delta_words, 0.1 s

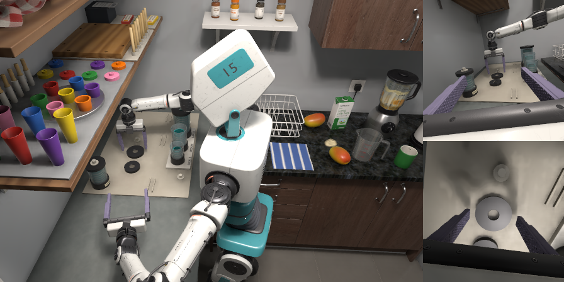R -396 1056 1216, 0 100 0, 99 0 12, 109. L -313 917 770, -19 0 98, 98 0 19, 128. Base. Camera 1105, 1 64 77, 100 -1 0

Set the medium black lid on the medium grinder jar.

R up 1 tipaway 0 L right 0 B500500500
